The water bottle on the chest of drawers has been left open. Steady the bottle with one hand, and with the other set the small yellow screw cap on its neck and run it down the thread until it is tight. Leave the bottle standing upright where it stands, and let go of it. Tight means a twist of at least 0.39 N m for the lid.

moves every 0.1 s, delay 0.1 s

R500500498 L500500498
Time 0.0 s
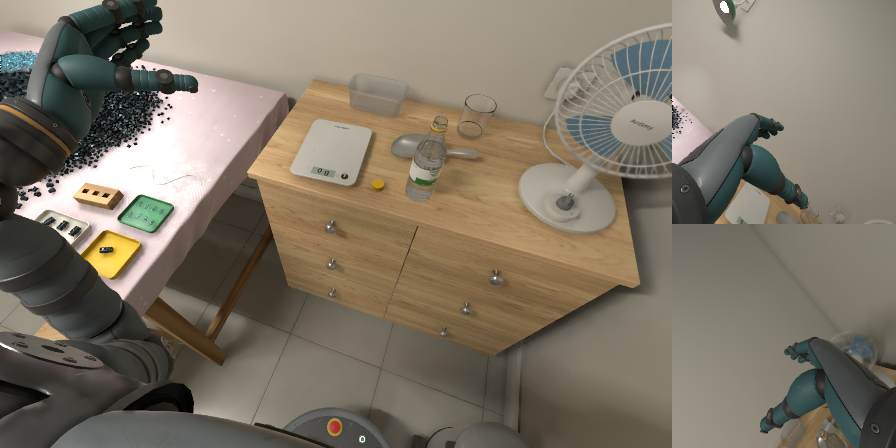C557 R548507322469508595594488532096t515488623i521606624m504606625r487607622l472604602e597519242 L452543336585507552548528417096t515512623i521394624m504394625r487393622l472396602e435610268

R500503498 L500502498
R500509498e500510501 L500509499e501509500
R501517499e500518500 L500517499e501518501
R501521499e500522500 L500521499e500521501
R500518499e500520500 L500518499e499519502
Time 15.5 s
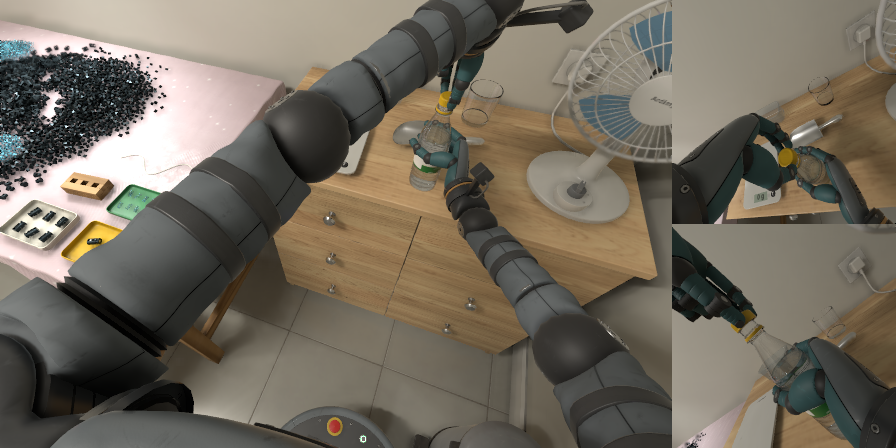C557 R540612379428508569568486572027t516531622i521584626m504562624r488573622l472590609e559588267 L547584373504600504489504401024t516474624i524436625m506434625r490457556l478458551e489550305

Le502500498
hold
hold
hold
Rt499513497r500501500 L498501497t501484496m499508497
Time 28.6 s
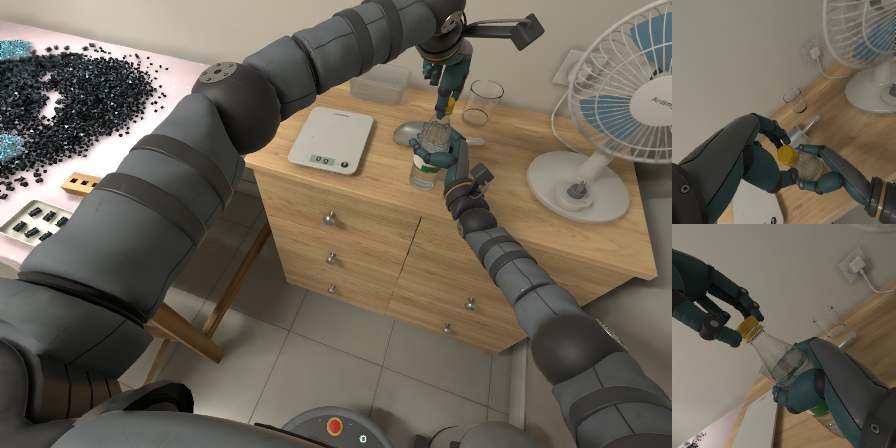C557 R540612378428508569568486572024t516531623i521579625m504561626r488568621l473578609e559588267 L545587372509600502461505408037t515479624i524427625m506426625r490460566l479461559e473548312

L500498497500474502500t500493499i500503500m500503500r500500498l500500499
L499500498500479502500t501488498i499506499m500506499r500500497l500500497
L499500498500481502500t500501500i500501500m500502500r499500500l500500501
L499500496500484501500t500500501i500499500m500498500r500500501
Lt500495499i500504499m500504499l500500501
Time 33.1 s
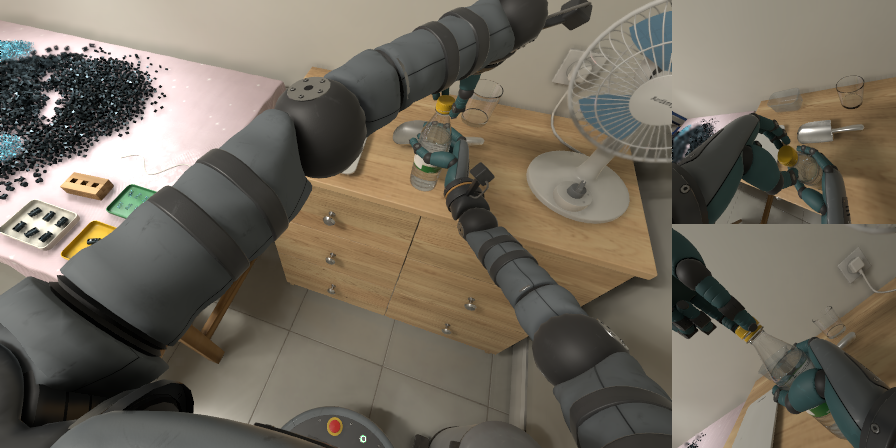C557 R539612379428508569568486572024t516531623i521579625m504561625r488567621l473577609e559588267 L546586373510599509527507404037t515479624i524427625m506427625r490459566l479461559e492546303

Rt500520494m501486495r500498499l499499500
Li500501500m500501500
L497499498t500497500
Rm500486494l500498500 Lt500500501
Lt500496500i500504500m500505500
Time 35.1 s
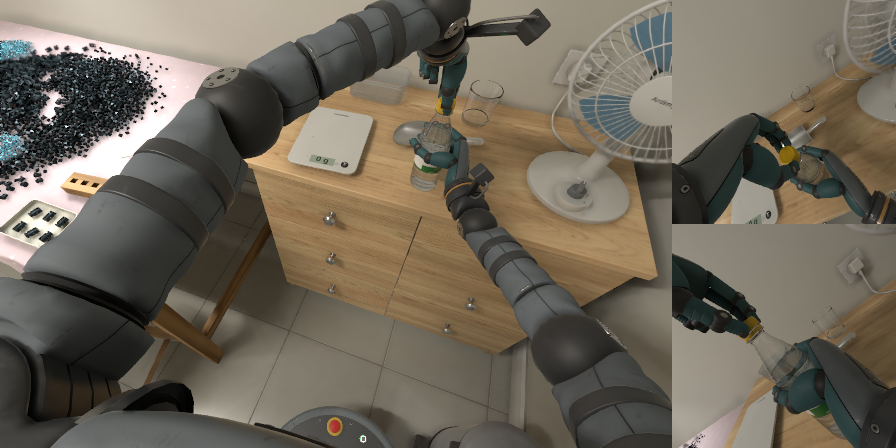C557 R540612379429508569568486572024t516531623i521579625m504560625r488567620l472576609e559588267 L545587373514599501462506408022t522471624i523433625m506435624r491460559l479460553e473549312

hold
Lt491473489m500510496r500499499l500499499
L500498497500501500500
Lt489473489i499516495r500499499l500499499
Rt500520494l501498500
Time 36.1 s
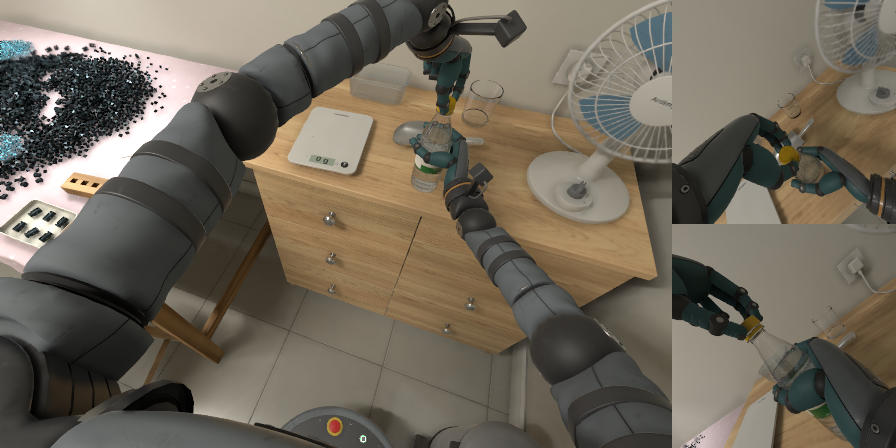C557 R540612379429508570568486572022t516532623i521579625m504558624r488566620l473575609e559588267 L545587373514599499445507417022t520471624i523433625m505435625r490457556l478458551e472550312

hold
Lt487474489
hold
Rm500490496r500501501
L499499499
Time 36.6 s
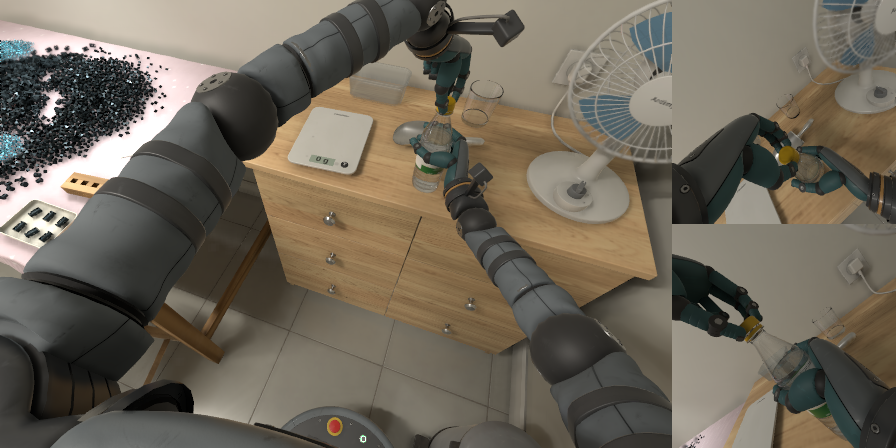C557 R540612379429508570568486571021t515532623i521578625m504557624r488566620l473575609e559588267 L545587373514599499444507417022t518471624i523433625m505434625r490457556l478458551e472550312

hold
hold
Rm501491497r500501500l500499500 L499499498
hold
L499499498501502500500
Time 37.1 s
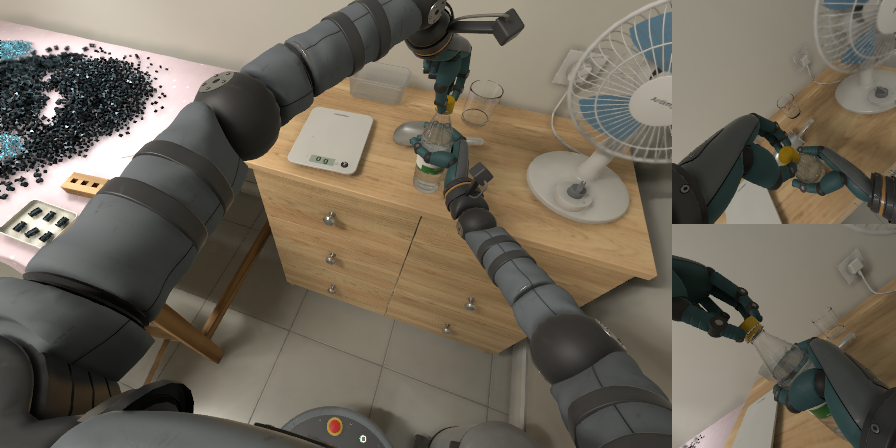C557 R540612379429508570568486572020t515533623i521579625m503557624r488567621l473574609e559588267 L545587374514599498444506417023t517471624i523433625m505434625r490457556l478458551e473550312

L499499498501510500500
Rr500499500l500499500 L499499498500518499500
L499500497500515499500
L499500496501507500500
R498498496500499500500 L499499496
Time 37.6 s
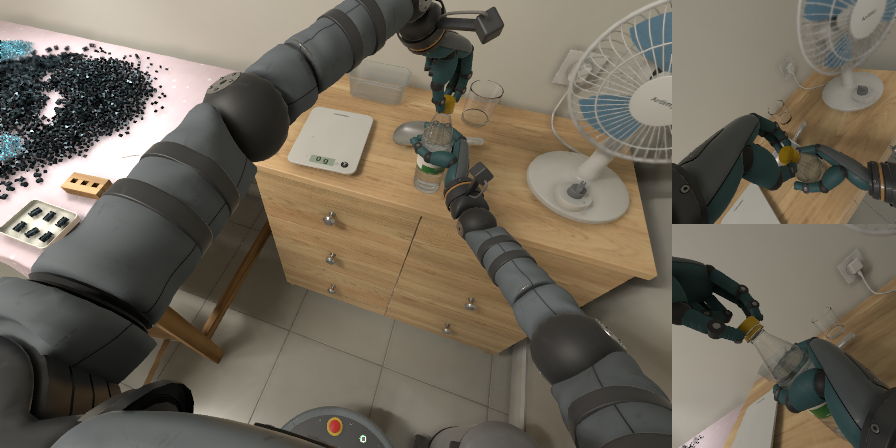C557 R540612379429509570569486571020t515533623i521579625m504557624r488567621l473574609e559588267 L545587374514599496431507428023t517471624i523433625m505435625r490457556l478458551e475550312

Ri500496500r500501500l500499500
hold
hold
hold
Rr500499500l499499500
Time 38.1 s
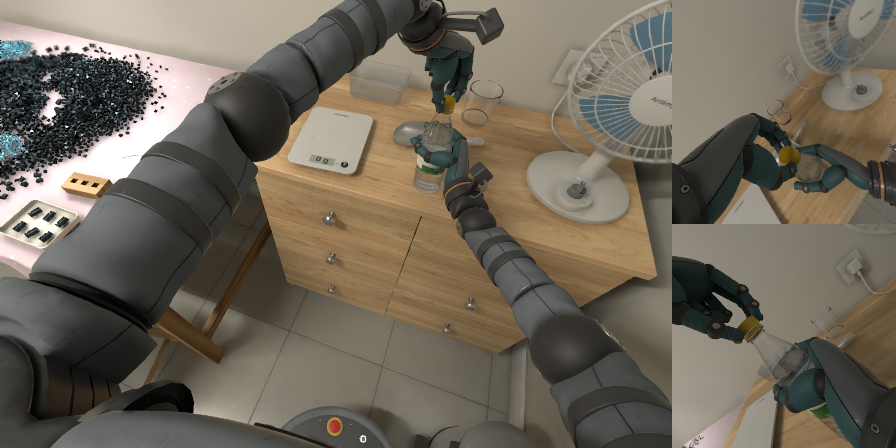C557 R540612379429508570569486571020t516533623i521579625m504557624r488568621l473574609e559588267 L546587374513599496431507428023t517471624i523433625m505434625r490457556l478458551e475550312

hold
hold
Rt500510497i500498500m501495498l500499500 Lt495485496i500508498m501506498
Rt500501500i500499500m500499500r500501500l501500500 Lt499499500i500501500m500501500
Rt500499500i500501500m500501500r500502500l500501500 Lt500501500i500499500m500499500
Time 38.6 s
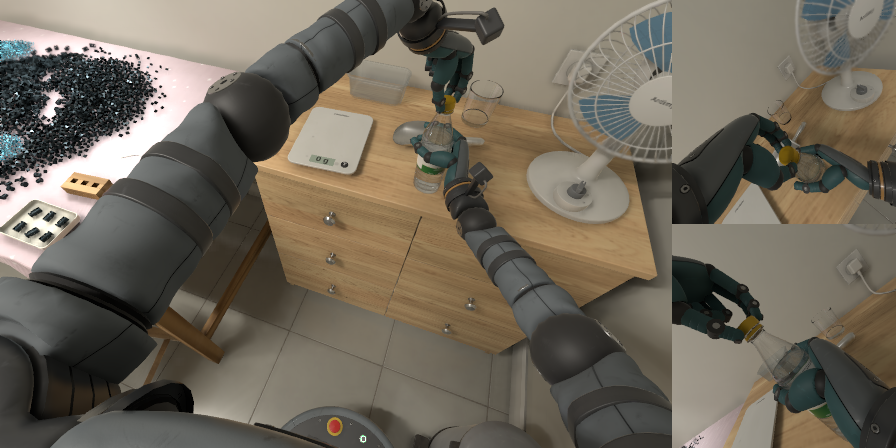C557 R540612379429508570569486571021t516532623i521579625m504557624r488567621l472573609e559588267 L546587374513599496431507428024t518472624i524433625m505435625r490457556l478458551e475550312

R498498496t500499500i500502500m500502500r500503500l500502500 Lt498501499i500498500m500498500
Ri500502500m500502499r500503500l500503500 Lt498501499i500497500m500497500
Rt499501499i500502500m500502499r500503500l500503500 Li500497500m500497500
Rt499495500i500504500m500510500r500505500l500504500 Lt498507500i500493500m500493500r500501502l500501501
Rt499492501i500504501m500516502r500505500 Lt497508500i500495500m501494500r500502506l501502505
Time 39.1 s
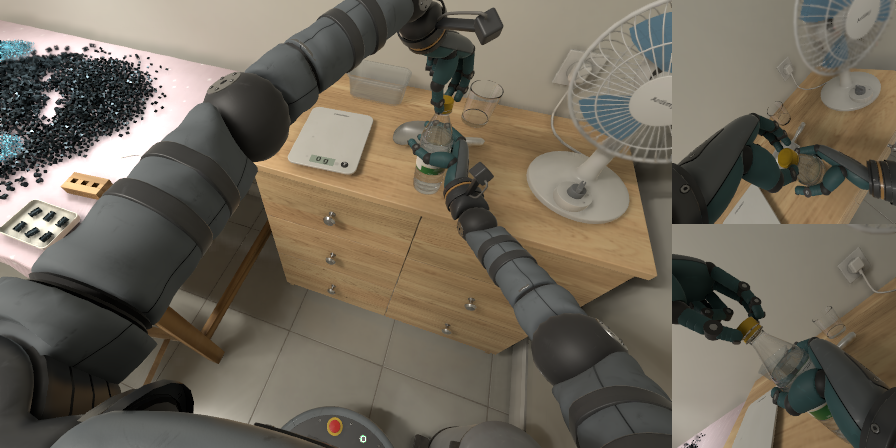C557 R540612379428509569568486572030t516527623i521583625m504561623r488571621l472577609e559588267 L546586374514599496430507429031t518476624i524429625m505431625r490457556l478458551e475550312

Rt499491501i500503501m500513502 Li500497500r500501504l500501504
Rt499492501l500499500 Lt499502500m501498500r500503504l501502504
Rt499488500i500506500m500507500r500506500l500503500 L498497496t500504500i500496500m500495500r500502504l501502503
Rt500488500i500513499m500511500r500512500l500510500 L498493496t500508500i500491500m500490500l501501503
Rt500487500i500519498m500515500r500516500l501511500 L497489495
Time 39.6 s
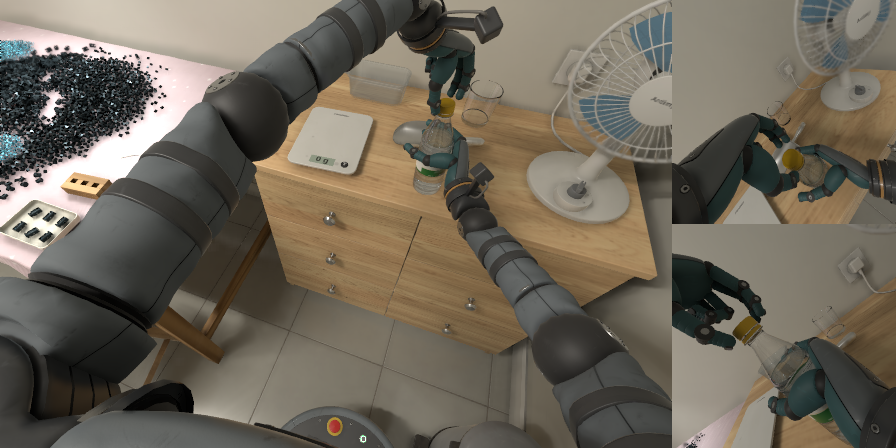C557 R540612379428509569568486572058t514512624i521591626m504579625r488579621l472581609e559588267 L545586374513599496430507429047t515485624i524422625m506422625r490461563l479462557e475550312

Rt501486500i500516497m500517500r500517500l500511498 L496486493r500500502l500500501
Rt500485500i500509497m500517500r500517500l500510496 L494484491501500499500l500500501
Rt501489499i500499500m500513500l500512494 L492483488503500498500r500499501l500500501
Rt500491498i500498501r500507500l500512494 L490485486504500497500r500499501e473500506
Rt501494498l499508496 L489486485505500496500
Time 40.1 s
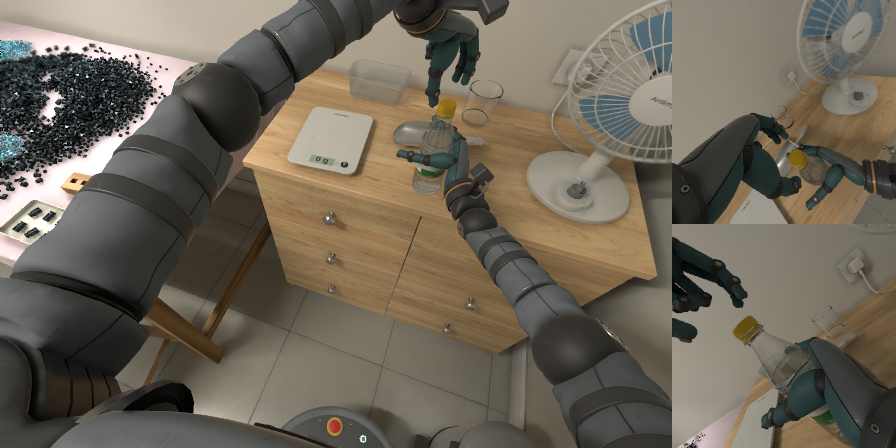C557 R540612379428508569568486572096t515491624i521605624m503603626r487603621l473599605e559588267 L543578370515599500430511430060t515491624i524416625m506416625r490460565l479461559e468548313

Rr500501500l499502499 L489487484506500495500
Rt500499500 L489489483506500495500
Rt499502501 L489489483506500496500
L489490483506500496500
Rt500503501 L489491483506501496500
